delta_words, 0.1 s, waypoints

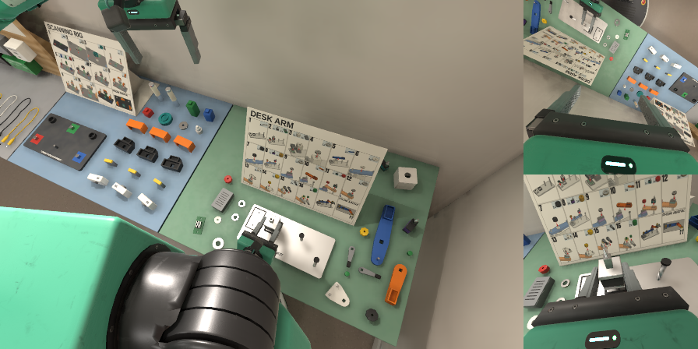R -71 888 244, 40 41 82, 90 1 -44, 42. L -228 380 439, 0 100 0, -99 0 11, 110. Base. Camera 968, -10 90 42, 99 11 0

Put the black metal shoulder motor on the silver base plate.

R right 1 down 1 tipaway 0 close 10 L right 0 tipaway 0 B500500501
